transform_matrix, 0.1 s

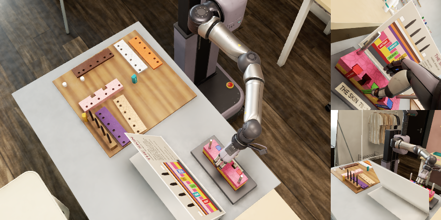R 586 -416 117, -3 0 -100, 1 -100 0, 55, tips 13 5 105, 18 73 106, 3 73 105, -10 74 102. Base. Camera 865 -874 1576, -37 24 -90, 58 81 -2
matrix: 0.999 0.009 -0.032 0.586 0.009 -1.000 0.004 -0.416 -0.032 -0.004 -0.999 0.117; gripper: 0.055; thumb: 0.013 0.005 0.105; index: 0.018 0.073 0.106; middle: 0.003 0.073 0.105; ring: -0.010 0.074 0.102
base: 0.000 0.000 0.000

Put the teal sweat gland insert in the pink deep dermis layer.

matrix: 0.996 -0.079 -0.032 0.544 -0.078 -0.997 0.008 -0.421 -0.033 -0.005 -0.999 0.139; gripper: 0.035; thumb: 0.013 0.016 0.105; index: 0.018 0.062 0.106; middle: 0.003 0.061 0.105; ring: -0.010 0.063 0.102
